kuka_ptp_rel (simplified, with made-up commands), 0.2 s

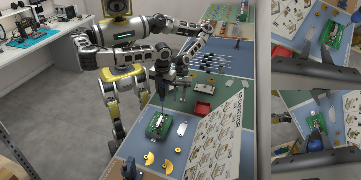R joints 96 3 -93 83 -84 87 133, 417 62 214, 0 0 -100, 80 60 0, 33. L joints 43 71 -73 133 -149 42 43, 397 172 112, 58 -40 -71, -57 -82 0, 32. Torso joints 448. Base. Camera 1045 -276 772, -76 25 -60, 37 93 -7

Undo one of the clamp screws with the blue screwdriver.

R: PTP_REL {A1 -0.59, A2 -0.19, A3 0.69, A4 -0.43, A5 -0.58, A6 0.60, A7 -24.21}
R: GRIP(22.8)
